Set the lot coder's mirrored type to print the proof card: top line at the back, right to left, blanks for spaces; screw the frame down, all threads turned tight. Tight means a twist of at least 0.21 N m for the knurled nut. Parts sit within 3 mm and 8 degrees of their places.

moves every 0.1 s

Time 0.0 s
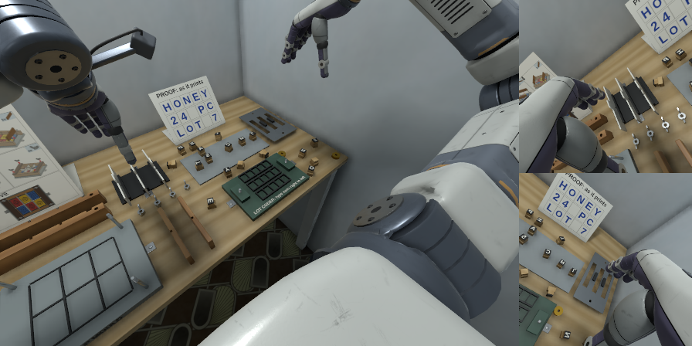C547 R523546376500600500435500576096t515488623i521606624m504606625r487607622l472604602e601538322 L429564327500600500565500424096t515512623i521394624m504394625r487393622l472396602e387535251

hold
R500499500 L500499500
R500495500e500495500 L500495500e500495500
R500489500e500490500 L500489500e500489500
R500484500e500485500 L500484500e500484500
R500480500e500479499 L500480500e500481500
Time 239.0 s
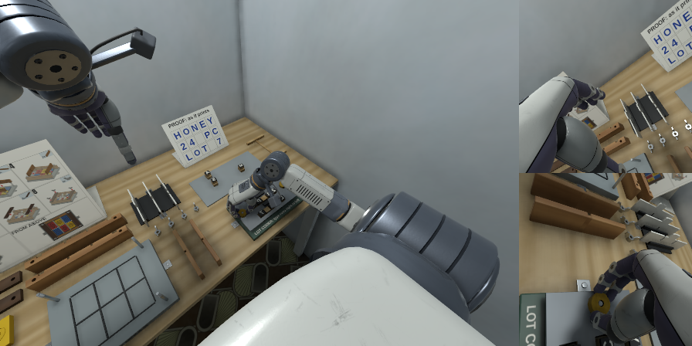C547 R482651341500600500401500487019t515529624i525563625m506563625r490543556l478542551e573623306 L429564327500600500565500424096t515512623i521394624m504394625r487393622l472396602e387535251

R499500500500506500500
R500500500499509500500
R500500500499511500500
R500500500500510500500
R500500500500508500500
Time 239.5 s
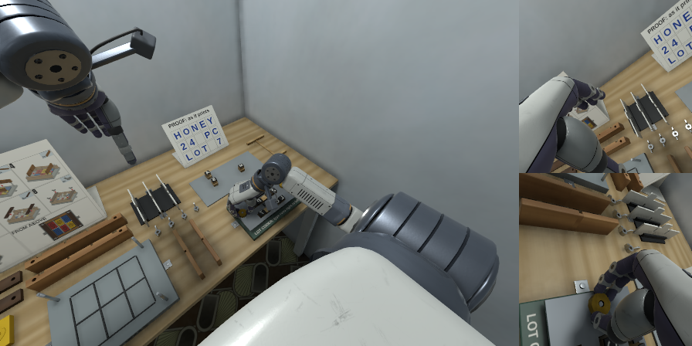C547 R482651341500600500400500498019t514529624i525563625m506563625r490543556l478542551e573625303 L429564327500600500565500424096t515512623i521394624m504394625r487393622l472396602e387535251

R500500500500505500500
R500500499500504500500
R500500499500504500500
R500500499500504500500
R500500499500504500500
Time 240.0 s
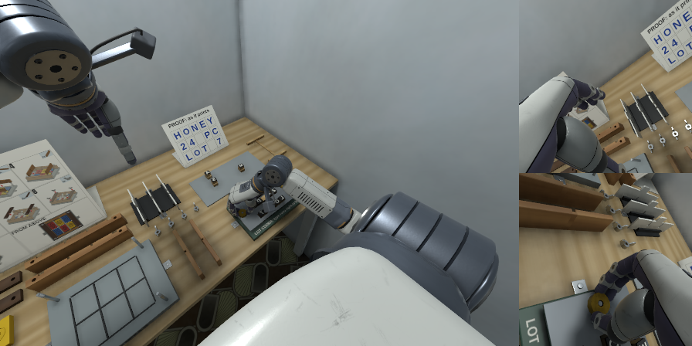C547 R482651341499600500400499506020t514529624i524564625m507563625r490543556l478542551e573626301 L429564327500600500565500424096t515512623i521394624m504394625r487393622l472396602e387535251

R500500499500506500500
R500500499500506500500
R499500499500504500500
hold
hold
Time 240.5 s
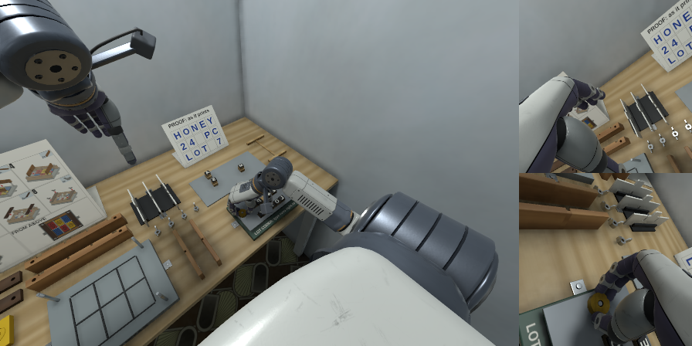C547 R482651341499600500401499512019t513529624i524564625m507563625r490543556l478542551e573626300 L429564327500600500565500424096t515512623i521394624m504394625r487393622l472396602e387535251

Rt509521494i498489497m499490496
Rt502504499i500498499m500498499
Rt500498500i500502500m500502500
Rt500497500i500504500m500504500
Rt501493500i500508500m500508500r500499501l500499501
Rt503492500i500509500m500509500r500499502l500500503
Rt503492500i500505500r500498506l501498505
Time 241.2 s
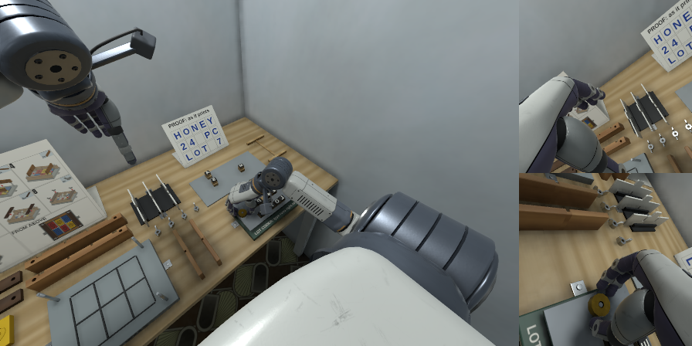C547 R482651341499600500401499513037t514521624i524573625m507572625r490542557l478541553e573626300 L429564327500600500565500424096t515512623i521394624m504394625r487393622l472396602e387535251

Rt503495500m499503500r500499504l500499503
Rt502498500r500499507l501498505
Rt500501500r500499505
R501497500t500502500l501499503
R500493500t500503500l500500502
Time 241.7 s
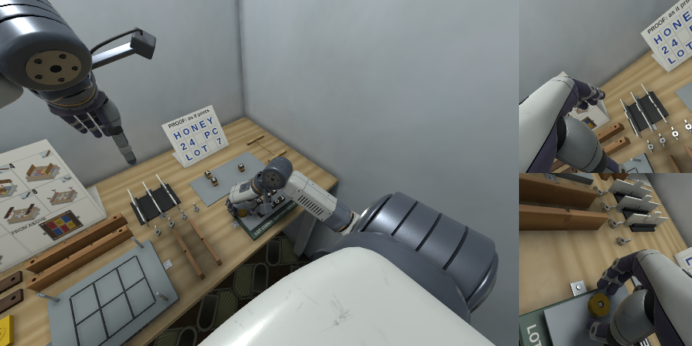C547 R482650341499600500401499513040t516518624i524573625m506574625r490540565l479539558e573626300 L429564327500600500565500424096t515512623i521394624m504394625r487393622l472396602e387535251

R502488502r500500501l500500501
R506486505500498500500t499501500
R513487511500496500500e506493509
R523493520500494500500e512489509
R533498528500491500500e518484510
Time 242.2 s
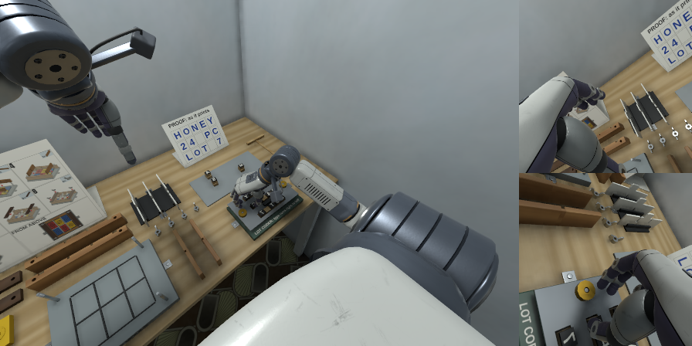C547 R489645347499600500400499507038t515520624i524573625m506574625r490540566l479539559e576623303 L429564327500600500565500424096t515512623i521394624m504394625r487393622l472396602e387535251

R541500534500489500500e521480511
R545501537500488500500e518480512
R546500539500488499500e515480514
R544500537500488499500
R541500534500489499500
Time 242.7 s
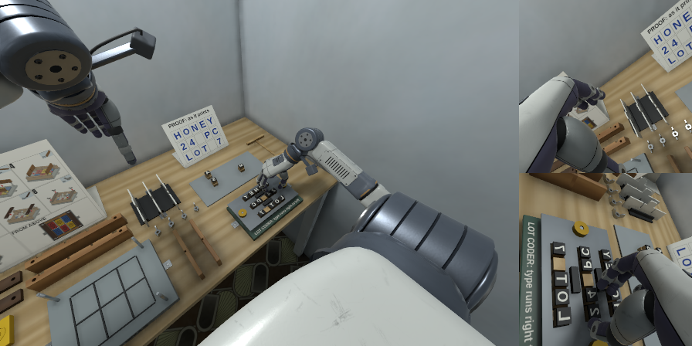C547 R509645363500600500401500488038t515520624i524573625m506574625r490540566l479539559e584614310 L429564327500600500565500424096t515512623i521394624m504394625r487393622l472396602e387535251

R534502528500491500500
R523507520500494500500
R513512511500496499500
R505514504
R501512501
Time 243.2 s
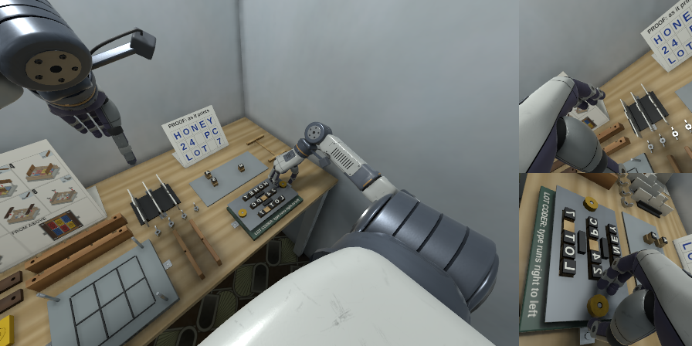C547 R520650372500600500402500478038t515520624i524573625m506574625r490540566l479539559e585610313 L429564327500600500565500424096t515512623i521394624m504394625r487393622l472396602e387535251

R500508500
R500505500
hold
R500502500500500500500
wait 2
Rt500504500i500496500m500496500
R500502501500501500500
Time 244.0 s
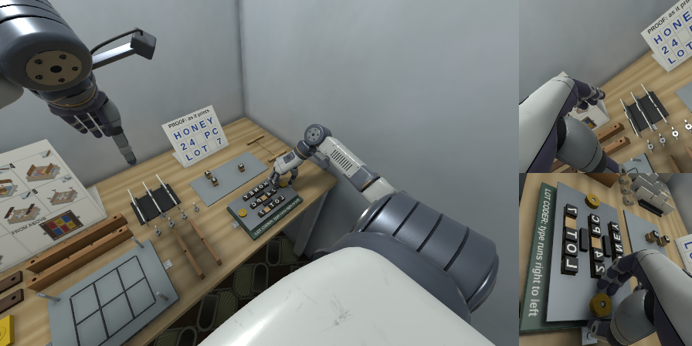C547 R520651372500600500403500478037t515521624i524573625m506573625r490540566l479539559e585611313 L429564327500600500565500424096t515512623i521394624m504394625r487393622l472396602e387535251

R500502501500502500500m500496500
R500502501500503500500t500503500i500496500m500496500
R500502501500505499500t500503500i500496500m500496500
R500502501500507499500i499496500m500496500
R500502500500513499500t500503500i499496500m500496500
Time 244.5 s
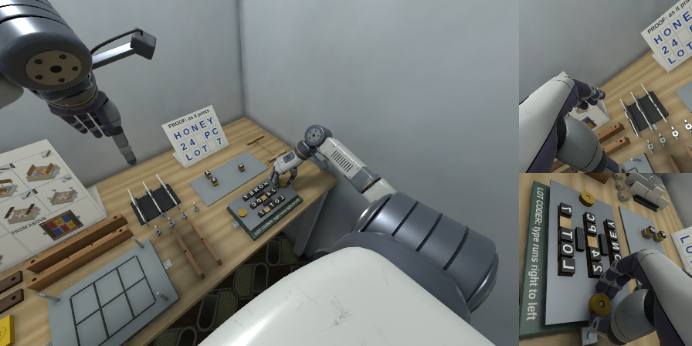C547 R519651373500600500401500484026t515526624i524568625m506566625r490540566l479539559e585611312 L429564327500600500565500424096t515512623i521394624m504394625r487393622l472396602e387535251

R500502500500518500500t500500501i499496500m500496500
R501502500500521500500t500499500i500496500m500501500
R501502500500522500500t501505499i500499500m500498499
R501502500500522499500t503519495i499493498m500492497r500500498l500500498
R501502501500522499500t506532489i498488496m500486494r500500497l501500497
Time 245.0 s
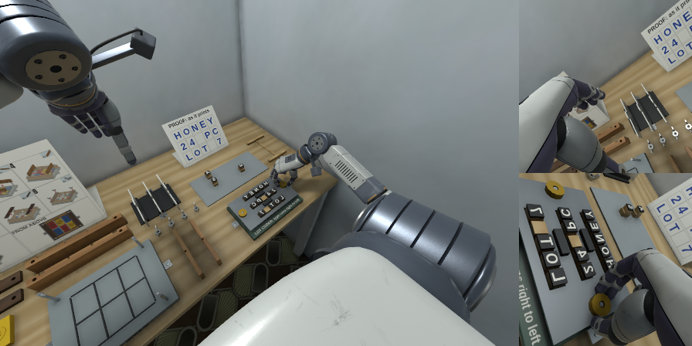C547 R519651373500600500402500518025t511525624i524565625m506565625r490540566l479539559e587615304 L429564327500600500565500424096t515512623i521394624m504394625r487393622l472396602e387535251

R500502500500523500500t507535487i497485495m499484494
R500502499500523500500t508532487i497484494m499484493r500500497l501501497e496513481
R500502500500523500500r500500497
R500501500500522500500t511530488i497485495l500500498
R501501501500522500500t514530488m499483493r500500497l500500498
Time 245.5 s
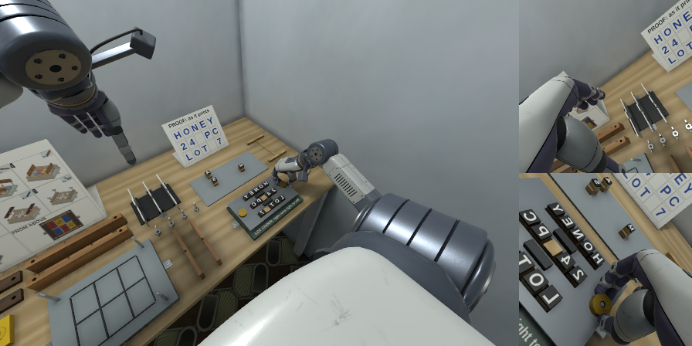C547 R519651373500600500413500550017t505531622i524562624m507564625r490540561l479540555e586620296 L429564327500600500565500424096t515512623i521394624m504394625r487393622l472396602e387535251

R501501501500522499500
R501501501500517499500t517530489r500501497l500501498
R502501501500512500500
R501500500500497500500t520530489i497488496m498482492l500501498
Rt522530489r499501498
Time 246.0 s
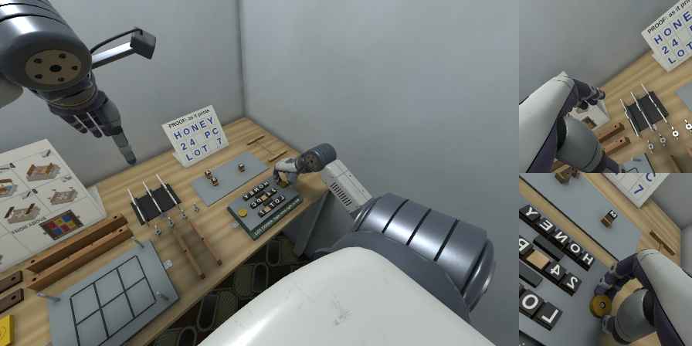C547 R519651373499600500427499568016t502532622i524561624m507564625r491541558l479541552e584623292 L429564327500600500565500424096t515512623i521394624m504394625r487393622l472396602e387535251

hold
hold
Rt520530488i497485494m501485493r500502499l500501499
Rt514520494i498490497m501490496r500501500l500501500
Rt503505499i499498499m500497499r500499500l500500501
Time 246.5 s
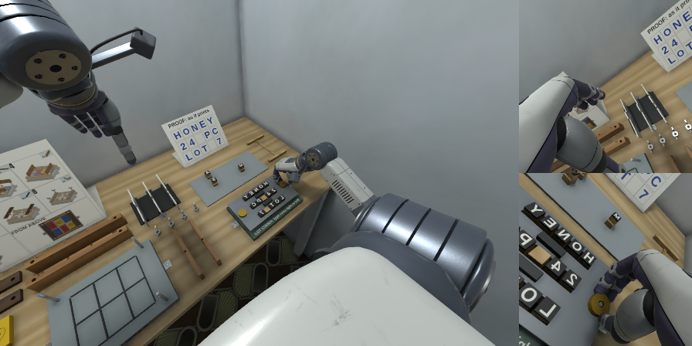C547 R519651373500600500425499566016t505532623i525562625m505563625r490543556l478542551e584622293 L429564327500600500565500424096t515512623i521394624m504394625r487393622l472396602e387535251

Rt500498500i499502500m499501500r500499500l500499501
Rt500496500i499504500m499503500
Rt502492500i500507500m500506500r500500501
Rt508489501i500511500m501511500r500499504l501498503
Rt510491501i500511500m501512500
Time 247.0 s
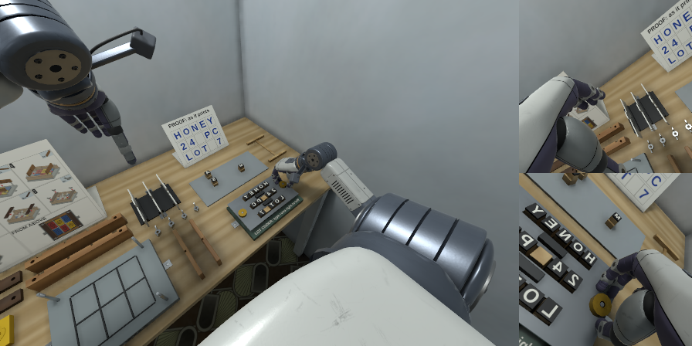C547 R519651372500600500425500566030t506524623i524569625m504569625r490541558l478540552e584622293 L429564327500600500565500424096t515512623i521394624m504394625r487393622l472396602e387535251

Rt508496501i499509500m502509500r500499507l501499505
Ri499506500m502505500
Rt503502501i499502500r500500505l500500505
Rt503512499i500494500m500494499r500500501l500500502
Rt504524495i499487499m499488498r500501498l500501499
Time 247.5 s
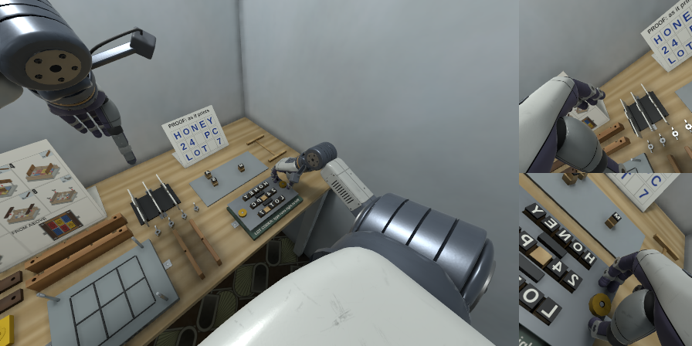C547 R519651372500600500425500566041t514521624i523577625m507578625r490540565l478539559e584622293 L429564327500600500565500424096t515512623i521394624m504394625r487393622l472396602e387535251

Rt504533489i499482497m499483496r500500497l501501497
Rt502524492i499487497m500489497r500500497
Rt501516495i500494499m500494499r500500497l501501498
R498500502t501508498i500498500m500498500l500501498
R498500502500499500500t500499501i500503501m500502502r500500497l500500498
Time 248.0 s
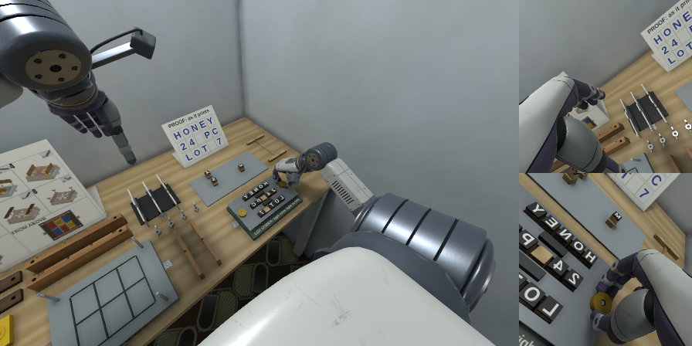C547 R519651372500600500425500566023t515530623i523567624m506568624r490541560l479541555e584622293 L429564327500600500565500424096t515512623i521394624m504394625r487393622l472396602e387535251

R499500502500496500500t500495501i500505501m500505501r500501497l500500498
R499500501500491500500r500501500l500499500
R500500501500483500500t500495501i501501501m500501501r500500505l500499504
R500500501500477500500t499493500i501503500m500501500r500500505l500500504
R501500501500474500500t499493500m500501500l500500503
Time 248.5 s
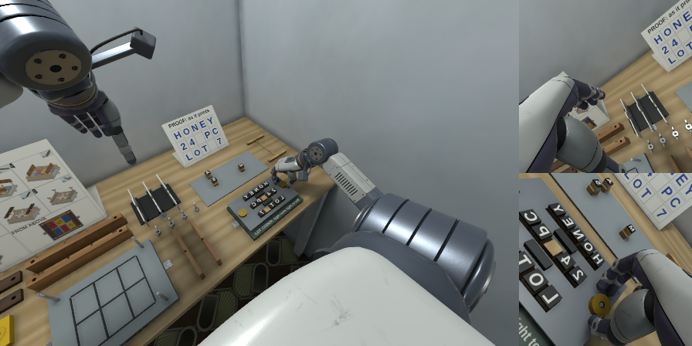C547 R519651372500600500411500545035t515522624i524572625m506572625r490541563l478540557e587618297 L429564327500600500565500424096t515512623i521394624m504394625r487393622l472396602e387535251

R500500500500476500500i500503500r500500502l500500502
R500500500500481500500t500498500r500500502
R500500500500488500500t500501500
Ri500499500r500499501l501500501
Rr500499501
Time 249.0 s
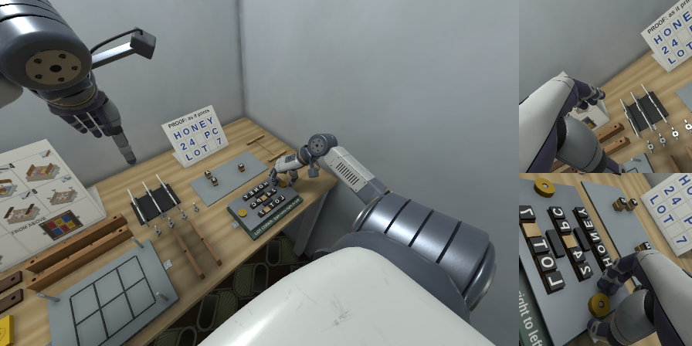C547 R519651373500600500403500522038t515520624i524574625m506573625r490540566l479540559e588614304 L429564327500600500565500424096t515512623i521394624m504394625r487393622l472396602e387535251

hold
hold
Rl500499500
hold
R501501501
hold
R500502500
R500502500
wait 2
Rt500504500i500495500m500496500
hold
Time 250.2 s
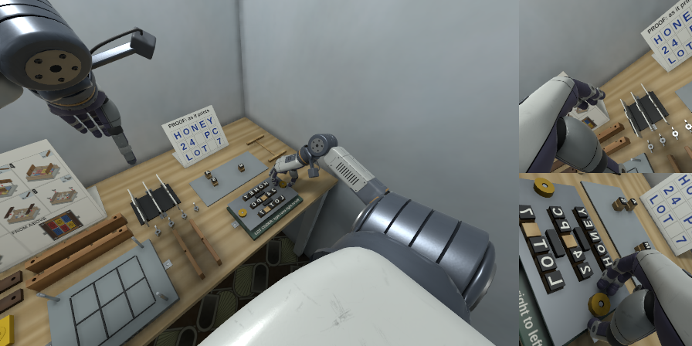C547 R519651373500600500403500523038t515520624i524573625m506573625r490540566l479539559e588614304 L429564327500600500565500424096t515512623i521394624m504394625r487393622l472396602e387535251

Rt500504500m500496500
R500502500500501500500t500504500i500494500m500496500
Rm500496500
R500502500500503500500t500504500i500494500m500496500
R501502500499507500500t500504500i500494500m500496500
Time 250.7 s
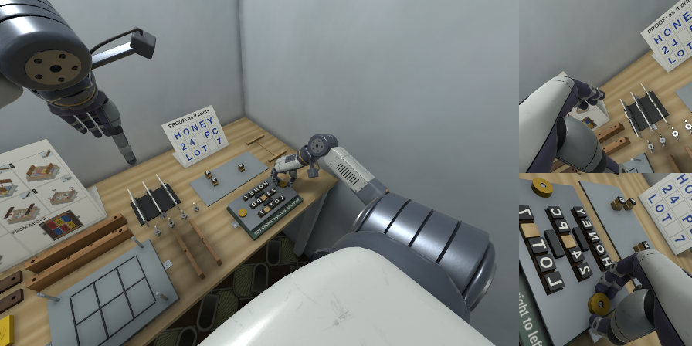C547 R519651373500600500403500525026t515525624i524566626m506566625r490540566l479539559e588614303 L429564327500600500565500424096t515512623i521394624m504394625r487393622l472396602e387535251

R501502500499511500500t500501500i499494499m500496500
R501502500500514500500t501499500i499499499m500496500
R501502500500515499500t502512497i498493498m500496498r500500499
R501502500500515499500t504525492i498488496m500490495r500500497l500501498
R501502500500515500500t506535487i497482494m499485493l501500497
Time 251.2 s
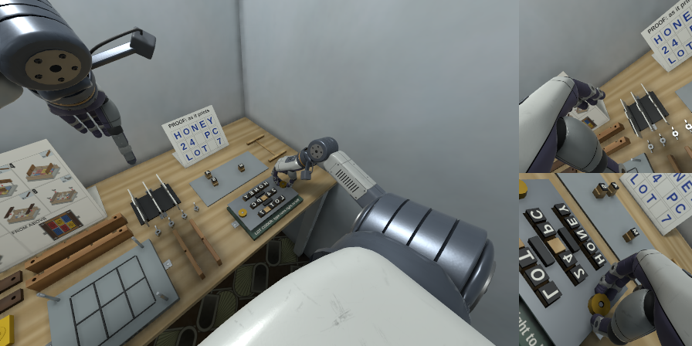C547 R519651373500600500411500545022t513527624i524563625m506564625r490540565l479539559e588617299 L429564327500600500565500424096t515512623i521394624m504394625r487393622l472396602e387535251

R501502500500515500500m499485493r500500497l501501497
R501502500500515500500i497483494r500500497l501501497
R501502501500515499500t510533487m500484493r500500497
R501502501500514500500t512533487r500500497l500500498
R501502501500511500500r500500497l500500498
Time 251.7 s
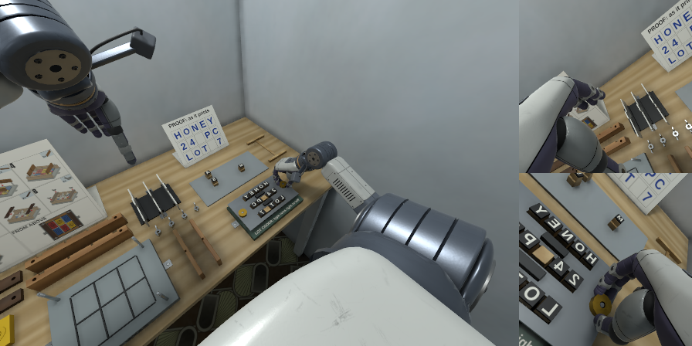C547 R519651373500600500424500565020t510528624i524561625m507565625r491540560l479540555e586620294 L429564327500600500565500424096t515512623i521394624m504394625r487393622l472396602e387535251

R502502501500508500500
R502502502500507499500t512533487m498482492r500501498l500501498
R502502502500506499500
R502501502500506500500
R502501502500506500500t513533487i497486495r499501499l500501499
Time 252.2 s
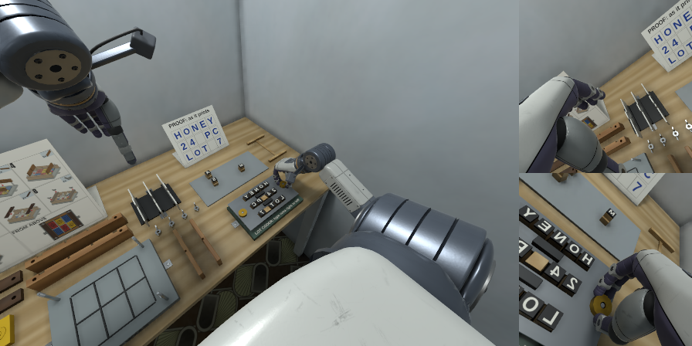C547 R519651373500600500431500572019t510528624i524560625m508565625r491541558l479541552e584622293 L429564327500600500565500424096t515512623i521394624m504394625r487393622l472396602e387535251

R502502502500506500500
R503502502500506500500
R503502502500506500500t514533486m497481491r500501499
R503502502500506499500
R503502502500506499500
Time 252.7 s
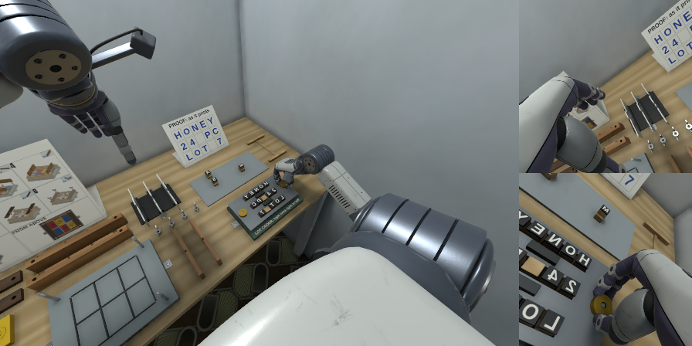C547 R519651373500600500437500578019t511528624i525559625m507565625r490542556l478542551e583624291 L429564327500600500565500424096t515512623i521394624m504394625r487393622l472396602e387535251

R501501501500499500500t515533486r500501499
hold
hold
hold
hold
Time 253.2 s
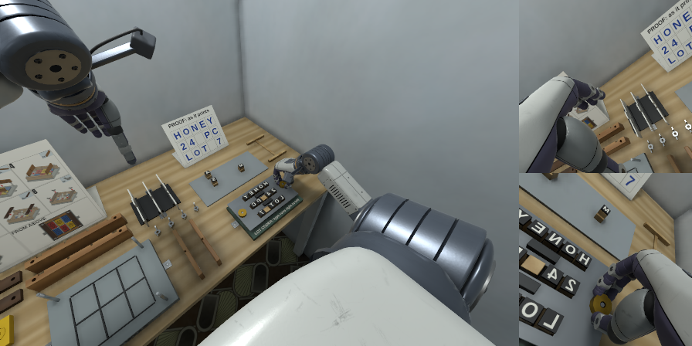C547 R519651372500600500436500577019t514529624i525560625m505565625r490543556l478542551e583623291 L429564327500600500565500424096t515512623i521394624m504394625r487393622l472396602e387535251

Rt508522493i497491497m500488495
Rt502505499i499498499m500497499
Rt500499500i500502500m500501500
Rt500497500i500504500m500503500
Rt501494500i500509500m500506500r500500501l500500501
Rt502482500i500522500m500520500r500500503l501498503
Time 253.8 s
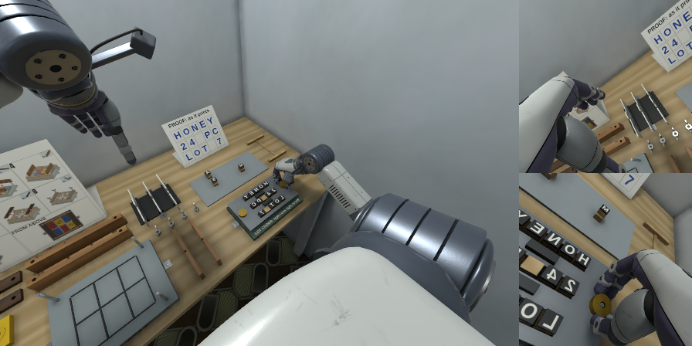C547 R519651372500600500437500577029t513524624i526566625m505570625r490543556l478542552e583623291 L429564327500600500565500424096t515512623i521394624m504394625r487393622l472396602e387535251

Rt502476500i501527499m501519500r500499504
Rt502477499i499525498m501517500r500498507l501497504
Rt501489499i497509499m501510499r500499504l500499505
Rt500502500i498498501m501507500r499501504
Rt499507501i499493502r500500502
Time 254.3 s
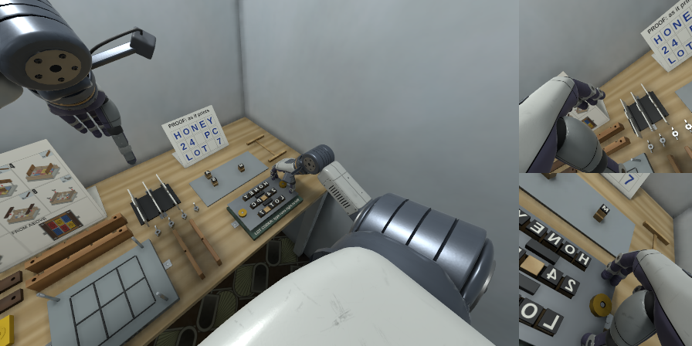C547 R519651372500600500437500577071t515504624i524589625m506590625r490542563l479539558e583623291 L429564327500600500565500424096t515512623i521394624m504394625r487393622l472396602e387535251

R500500500r500500502l500500502
Rt500502500i500499500m500503500r500499502
Rt500502500i500498499m500496500r500499502
hold
Ri500499500
Rt500504500i500498500
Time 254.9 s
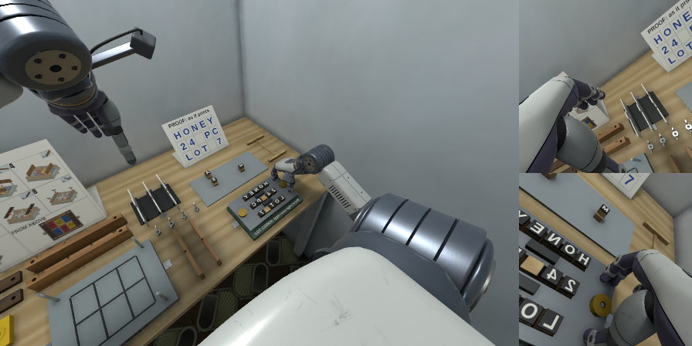C547 R519651372500600500437500577064t515508624i524585625m507588625r490540566l478539560e583623291 L429564327500600500565500424096t515512623i521394624m504394625r487393622l472396602e387535251

Rt501516499i499492500m500493500r500500498l501501498
Rt502525497i499488499m499489499r500500497
R500500500t501519498i499492500l501500497
R500499500t500493501i501502501m500499501r500500499l501500500
R500496500t499480502i501510501m500507501r500500502l500500502
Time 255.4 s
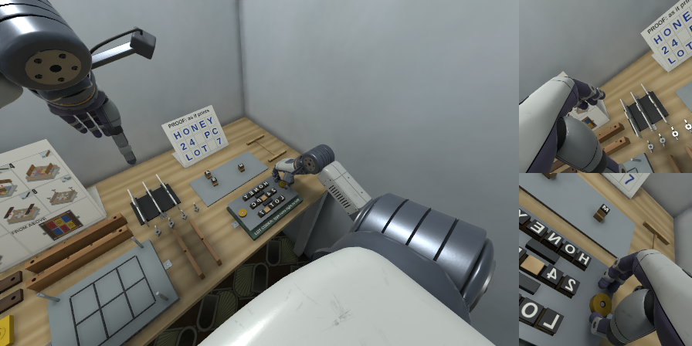C547 R519651372500600500437500577034t516527623i523575625m506578624r490540564l479539557e583623291 L429564327500600500565500424096t515512623i521394624m504394625r487393622l472396602e387535251

R499495501t499479501l500500502
R499495501t500490500m500504500l500500502
R500495500t500498500
R501491500
R500484500t500502500
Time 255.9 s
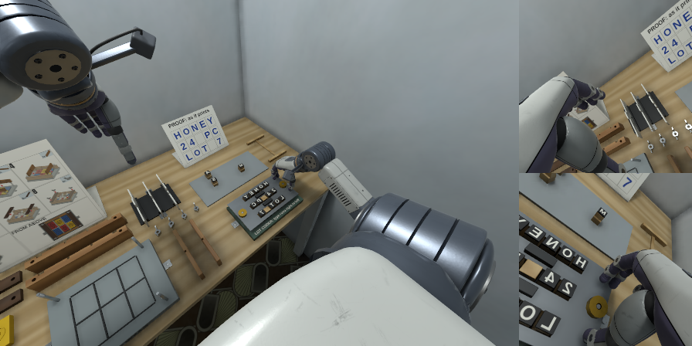C547 R519648372500600500437500577062t515507624i524584626m506585625r490540566l479539560e583623292 L429564327500600500565500424096t515512623i521394624m504394625r487393622l472396602e387535251

R500473500t500501500
R500463500
R500459500
R500461500
R500471500
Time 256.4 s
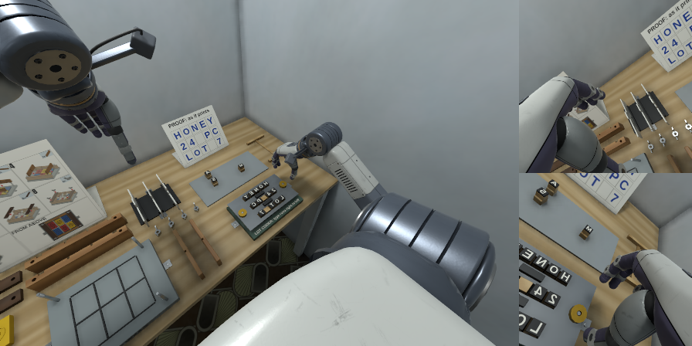C547 R519630372500600500437500577061t515509625i524584626m506585625r490540566l479539560e585618300 L429564327500600500565500424096t515512623i521394624m504394625r487393622l472396602e387535251

R500483500
R500492500
hold
hold
hold
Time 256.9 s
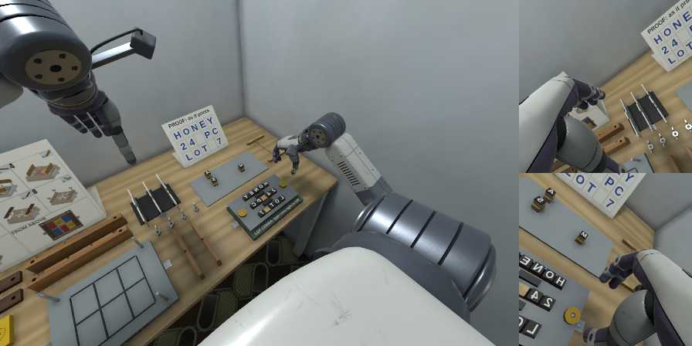C547 R519626372500600500437500577061t515509625i524584626m506585625r490540566l479539560e585617303 L429564327500600500565500424096t515512623i521394624m504394625r487393622l472396602e387535251

hold
hold
hold
hold
hold
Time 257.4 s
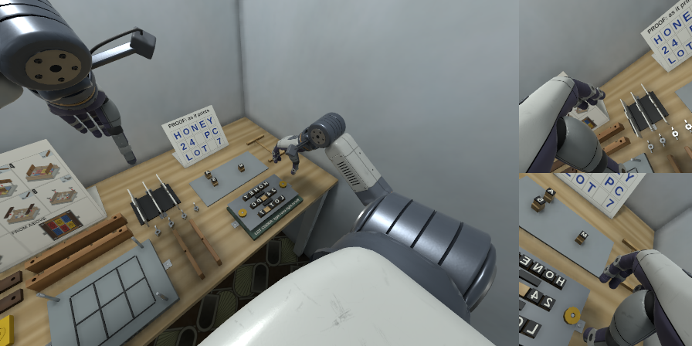C547 R519626372500600500437500577061t515509625i524584626m506585625r490540566l479539560e585617303 L429564327500600500565500424096t515512623i521394624m504394625r487393622l472396602e387535251

done
